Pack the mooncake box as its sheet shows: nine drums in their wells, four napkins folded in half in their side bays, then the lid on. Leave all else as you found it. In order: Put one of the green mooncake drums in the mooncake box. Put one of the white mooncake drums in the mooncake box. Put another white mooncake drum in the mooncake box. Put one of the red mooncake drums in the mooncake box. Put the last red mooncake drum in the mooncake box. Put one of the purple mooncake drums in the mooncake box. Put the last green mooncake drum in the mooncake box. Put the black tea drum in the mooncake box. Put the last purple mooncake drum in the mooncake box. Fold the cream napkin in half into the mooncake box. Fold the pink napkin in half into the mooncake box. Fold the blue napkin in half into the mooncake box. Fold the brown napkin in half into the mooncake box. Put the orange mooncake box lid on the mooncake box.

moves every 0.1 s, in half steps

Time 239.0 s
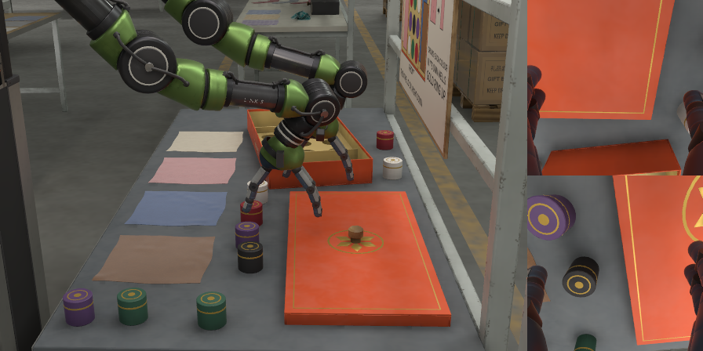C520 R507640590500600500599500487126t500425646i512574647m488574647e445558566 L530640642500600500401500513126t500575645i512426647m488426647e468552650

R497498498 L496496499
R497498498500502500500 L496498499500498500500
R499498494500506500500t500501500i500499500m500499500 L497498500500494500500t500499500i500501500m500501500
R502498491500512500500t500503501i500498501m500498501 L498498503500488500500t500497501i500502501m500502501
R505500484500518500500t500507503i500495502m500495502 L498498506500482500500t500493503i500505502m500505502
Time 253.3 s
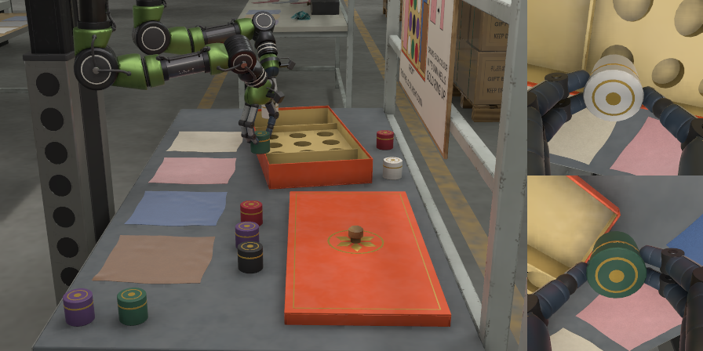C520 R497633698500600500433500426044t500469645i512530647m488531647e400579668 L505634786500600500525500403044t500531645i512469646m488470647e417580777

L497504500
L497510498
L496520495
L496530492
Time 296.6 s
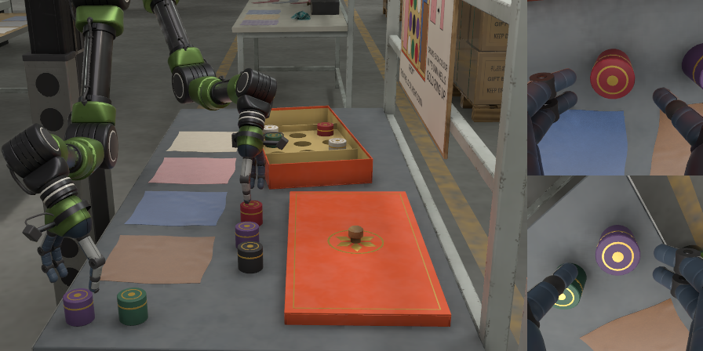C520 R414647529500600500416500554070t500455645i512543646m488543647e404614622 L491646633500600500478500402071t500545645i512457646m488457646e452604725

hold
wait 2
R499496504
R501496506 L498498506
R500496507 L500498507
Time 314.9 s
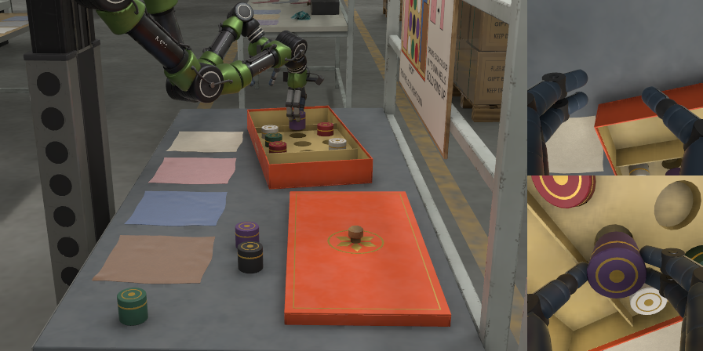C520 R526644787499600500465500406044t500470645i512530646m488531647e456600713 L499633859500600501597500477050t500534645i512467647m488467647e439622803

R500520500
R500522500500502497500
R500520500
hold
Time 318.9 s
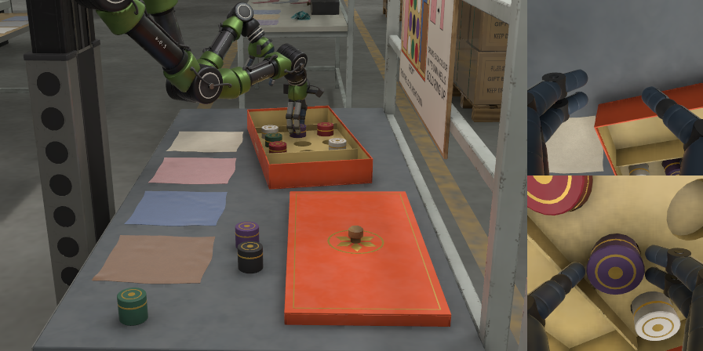C520 R527653787500600500465500406056t500463646i512536647m488536647e456601713 L499633859500600501597500477050t500534645i512467647m488467647e439622803

R495454484500502500500i500502500
R494446468500506500500t500496500i500504500m500504500
R492444445500510500500
R489444426500512500500t500496500i500504500m500504500
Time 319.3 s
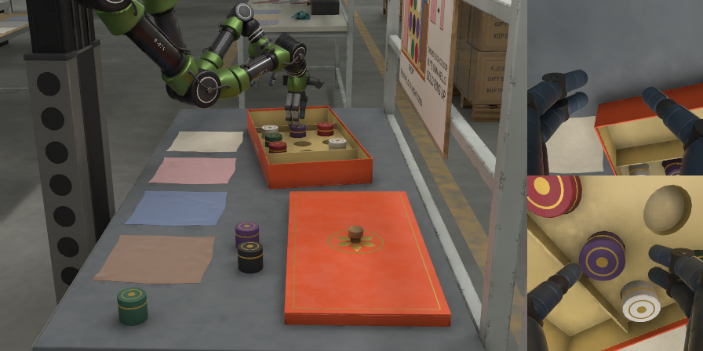C520 R526644782500600501462501408063t500459646i512539647m488539647e455603711 L499633859500600500597500477050t500534645i512467647m488467647e439622803

R485450405499514502500t500497500i500504500m500504500
R481458387499516502500t500496500i500504500m500504500
R480470376499520502500
R479478370500520500500
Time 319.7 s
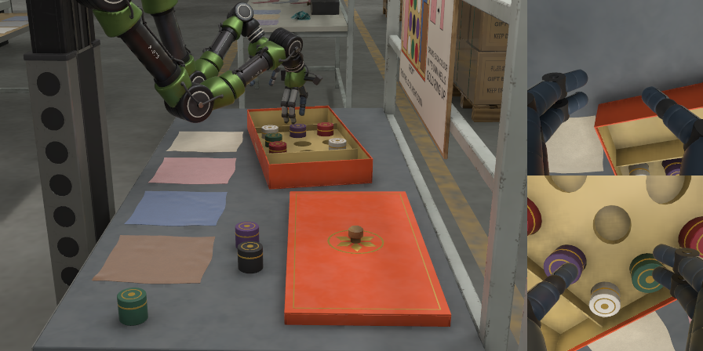C520 R523638765500600501453501412070t500455646i512543647m488543647e450610702 L499633859500600500597500477050t500534645i512467647m488467647e439622803

R479484367499520502500
R478490365497520500500
R478496365497520500500
R478498365497520500500
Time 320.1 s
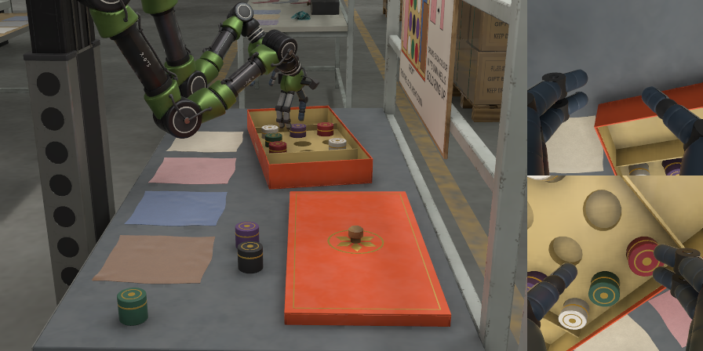C520 R520637743500600500444500417071t500455646i512543647m488543647e443617691 L499633859500600500597500477050t500534645i512467647m488467647e439622803

R478500365499520502500
R478498365500520500500
R479500363500520500500
R479498363500520500500
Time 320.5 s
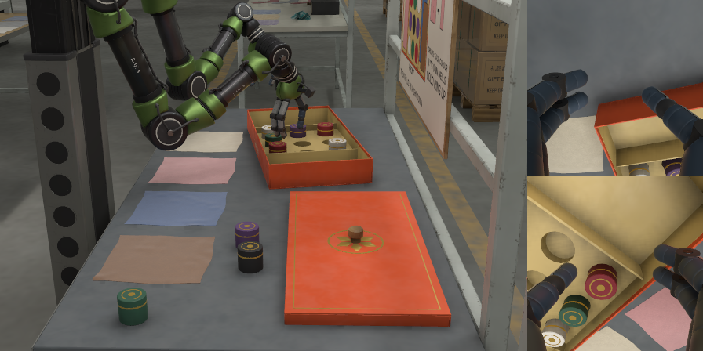C520 R517637721500600501435501424071t500455646i512543647m488543647e436622681 L499633859500600500597500477050t500534645i512467647m488467647e439622803

R478500365499520502500
R480500366497520500500
R478500365497520500500
R480498366497520500500
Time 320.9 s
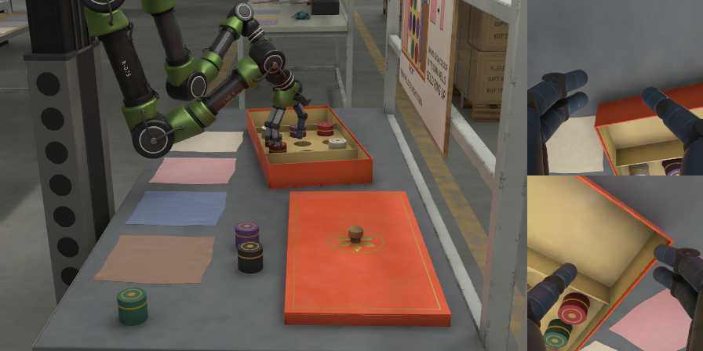C520 R514637700500600501427500432071t500455646i512543647m488543647e429624674 L499633859500600500597500477050t500534645i512467647m488467647e439622803

R478498365500520500500
R478498365500520500500
R478498365500520500500
R478500365497520500500
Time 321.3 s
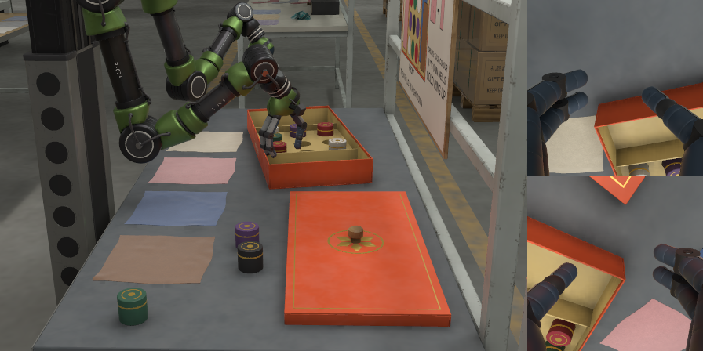C520 R511636678500600501420501441071t500455646i512543647m488543647e424626669 L499633859500600500597500477050t500534645i512467647m488467647e439622803

R477500366497520500500
R476500368497520500500
R471500367499520502500
R467500369500522500500
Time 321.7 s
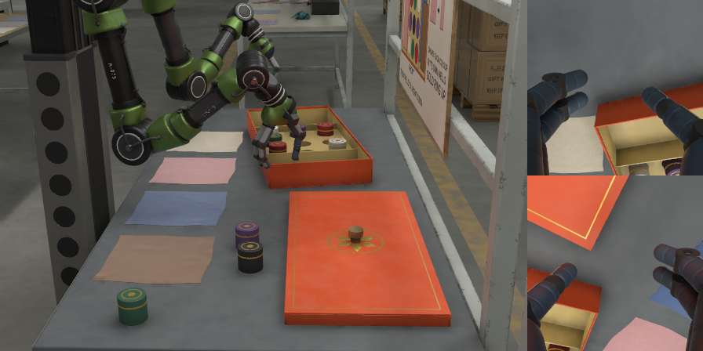C520 R508637657500600501413500450071t500455646i512543647m488543647e421626666 L499633859500600500597500477050t500534645i512467647m488467647e439622803

R462500369500524500500
R456500370497524500500
R453500371497524500500
R452500372497526500500
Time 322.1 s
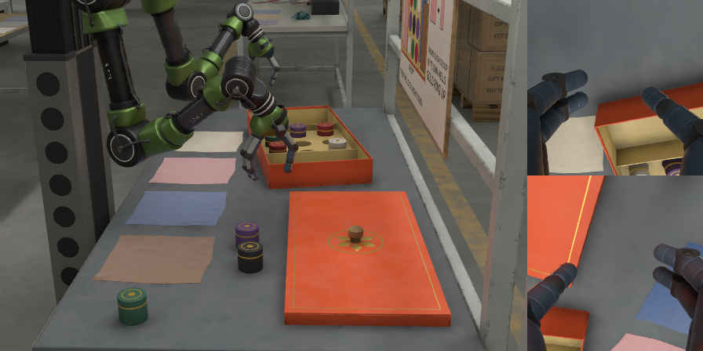C520 R501637636500600501407500462071t500455646i512543647m488543647e419626663 L499633859500600500597500477050t500534645i512467647m488467647e439622803

R449502373499526502500
R449502373500526500500
R449502373500526500500
R449500373497526500500
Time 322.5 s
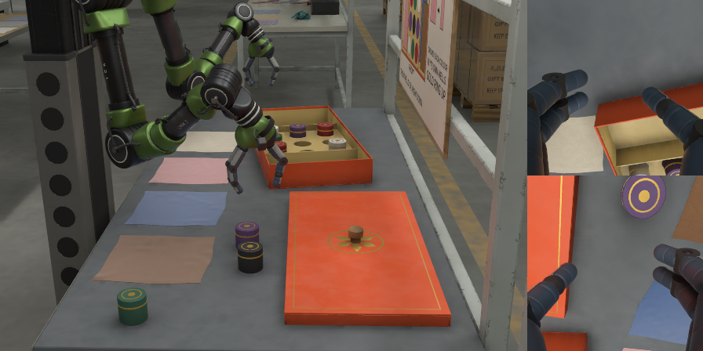C520 R493637616500600501403501476071t500455646i512543647m488543647e419626659 L499633859500600501597500477050t500534645i512467647m488467647e439622803

R448500374497526500500
R448500374497526500500
R447502376499524502500 L498498499
R447502376499524502500
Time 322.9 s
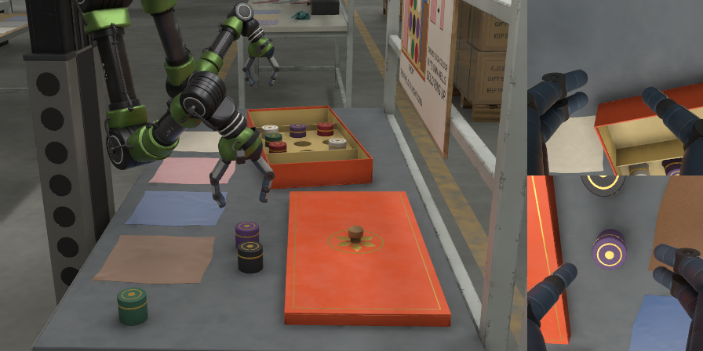C520 R485637595500600500401500490071t500455646i512543647m488543647e421625653 L499633859500600501597500477050t500534645i512467647m488467647e439622803

R442504379500524500500
R436506383500526500500
R428508387498524499500
R423510390497524500500
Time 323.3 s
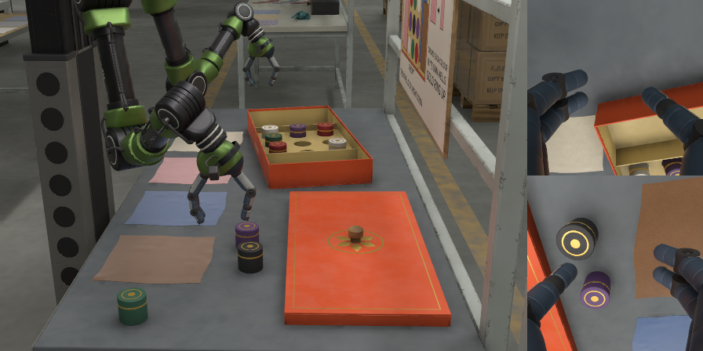C520 R475639577501600501400501504071t500455646i512543647m488543647e421623645 L499633859500600501597500477050t500534645i512467647m488467647e439622803

R419512392497524500500
R415512394499524502500
R412514394499524502500
R411514396499524502500
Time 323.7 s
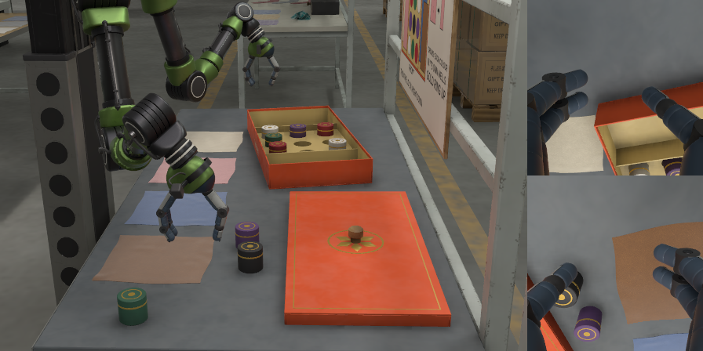C520 R462641559500600501401500517071t500455646i512543647m488543647e419621637 L499633859500600501597500477050t500534645i512467647m488467647e439622803

R413514397497524500500
R413512397498522499500
R414512398498522499500
R418512404500522500500
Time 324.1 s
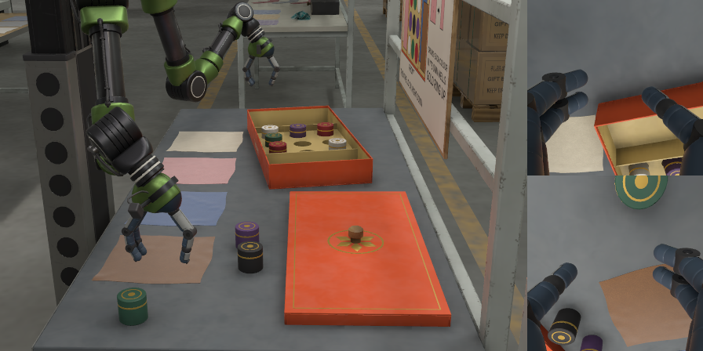C520 R448643543501600501404501529071t500455646i512543647m488543647e416617628 L499633859500600501597500477050t500534645i512467647m488467647e439622803

R426512415499520502500
R438508430499516502500
R453506449499512502500
R468502466497508500500
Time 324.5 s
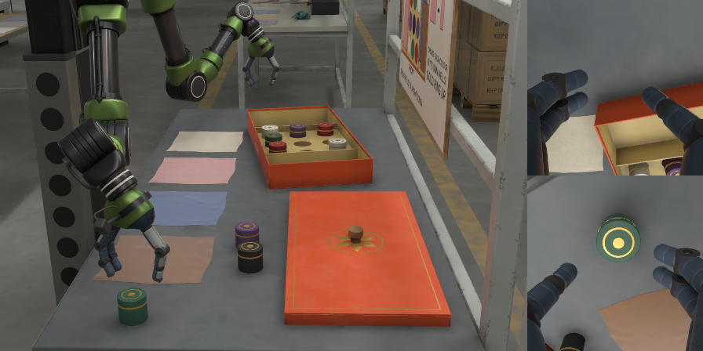C520 R439645531500600501407500538071t500455646i512543647m488543647e413613620 L499633859500600501597500477050t500534645i512467647m488467647e439622803

R482502481
hold
hold
R497498500
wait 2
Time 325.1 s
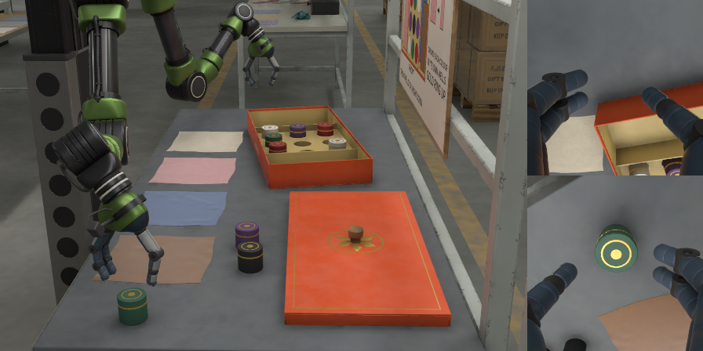C520 R437645530500600500408500539071t500455646i512543647m488543647e412612619 L499633859500600501597500477050t500534645i512467647m488467647e439622803

hold
hold
R499500504
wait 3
R499498502
hold
hold
R499502502
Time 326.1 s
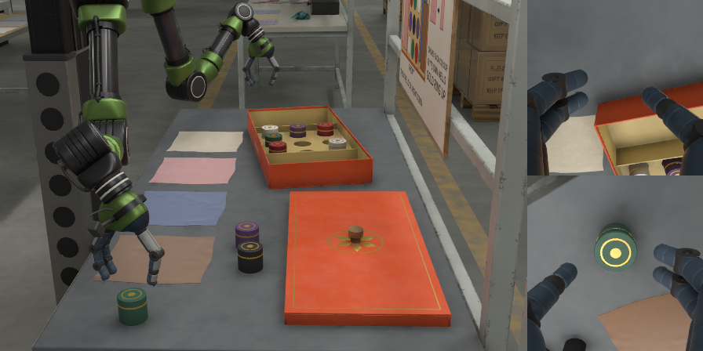C520 R438645530500600500408500539071t500455646i512543647m488543647e412613620 L499633859500600501597500477050t500534645i512467647m488467647e439622803

R499508502i500499500
R499518502t500501500i500499500
R499526502t500500499
R499536502t500504500i500497500m500497500
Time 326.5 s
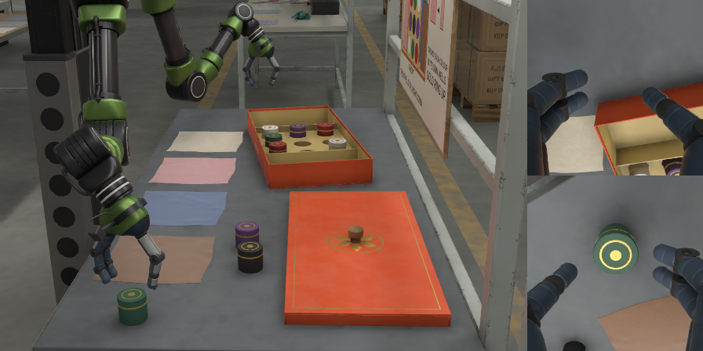C520 R438648530500600500408500539070t500455646i512543647m488543647e412613620 L499633859500600501597500477050t500534645i512467647m488467647e439622803

R500542500t500502500i500499500m500498500
R500544500t500505500i500496500m500496500
R499540502t500501500i500499500m500499500
R499530502t500499500i500500499
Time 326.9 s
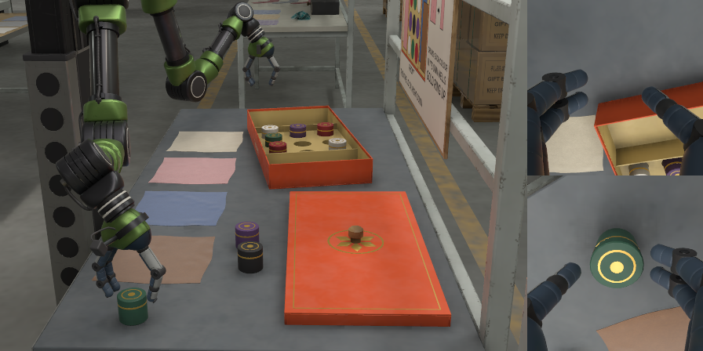C520 R438654530500600500408500539064t500459645i512540647m488541647e412614621 L499633859500600501597500477050t500534645i512467647m488467647e439622803

R499520502t500498500i500501500
Rt500499500
hold
hold
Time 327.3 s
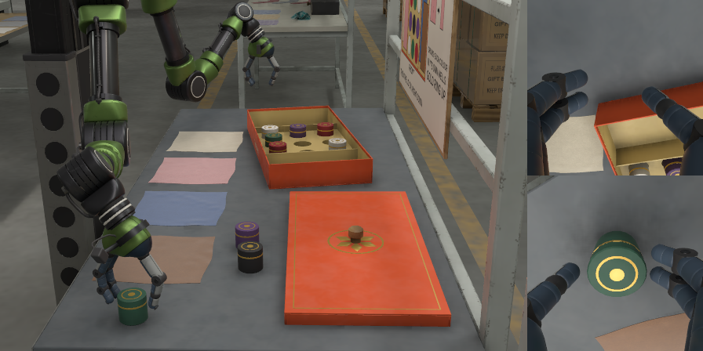C520 R438657530500600500408500539066t500458645i512541647m488541647e412614622 L499633859500600501597500477050t500534645i512467647m488467647e439622803

R497500500
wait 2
Rt500505500i500495500m500495500
hold
Rt500505500i500495500
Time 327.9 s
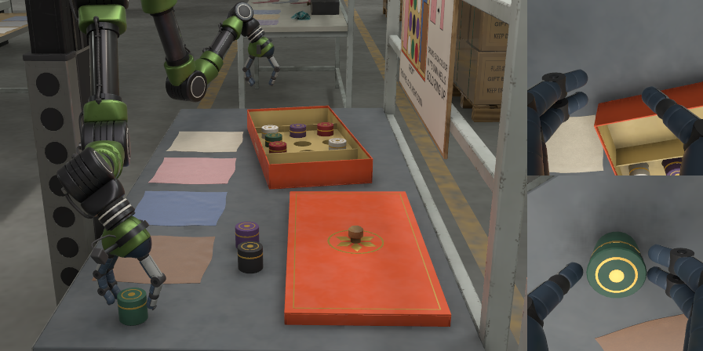C520 R438657530500600500408500539059t500461645i512538647m488537647e412614622 L499633859500600501597500477050t500534645i512467647m488467647e439622803

Rt500505500i500495500m500495500
Rt500505500i500495500m500495500
Rt500505500i500495500m500495500
Rt500505500i500495500m500494500
